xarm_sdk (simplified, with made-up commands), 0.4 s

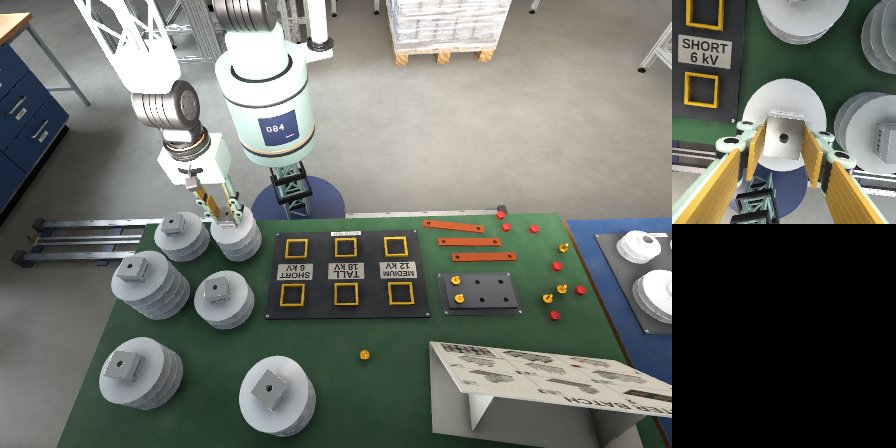R 470 -217 154, 0 0 -100, -34 -94 0, 43. Base. Camera 1078 -78 852, -56 14 -82, 32 94 -6
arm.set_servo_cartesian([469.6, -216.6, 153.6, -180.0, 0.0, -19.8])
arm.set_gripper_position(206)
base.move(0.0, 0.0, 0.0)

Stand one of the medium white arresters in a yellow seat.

arm.set_servo_cartesian([480.3, -189.8, 205.6, -180.0, 0.0, -19.8])
arm.set_gripper_position(151)
base.move(0.0, 0.1, 0.0)
